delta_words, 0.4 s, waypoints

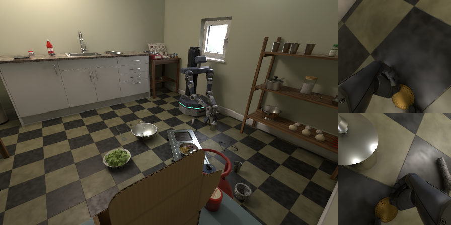R 651 1221 2150, 51 84 18, -74 53 -41, 11, tips 15 34 125, 21 59 125, 4 60 126, -13 60 122, -28 62 109. L 734 1221 2192, -46 84 -29, -77 -54 -34, 10, tips 15 -34 125, 21 -59 125, 5 -59 123, -13 -60 122, -28 -62 109. Base. Camera 1241, 1 44 90, 100 -3 0

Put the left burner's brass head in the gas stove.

R right 10 down 6 away 8 tipaway 0 open 6t500500500i500501501m498512500r500501500l500500500 L left 12 down 4 near 4 tipaway 0 open 5t500500500i500500500m495494503l500500500 B500500500
